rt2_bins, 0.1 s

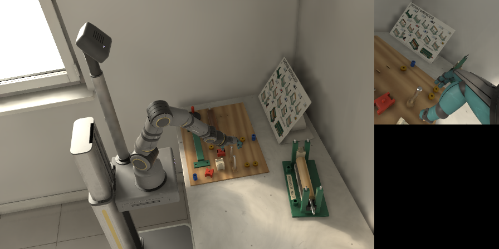R 456 122 890, -1 26 -96, 100 5 0, 64, tips 13 1 104, 18 77 106, 3 77 105. Base. Camera 234 -1189 2283, 2 74 -67, 99 -13 -12

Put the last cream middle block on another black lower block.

0 128 128 128 128 128 128 54 128 128 128 128 128 128 128 128 128 115 128 128
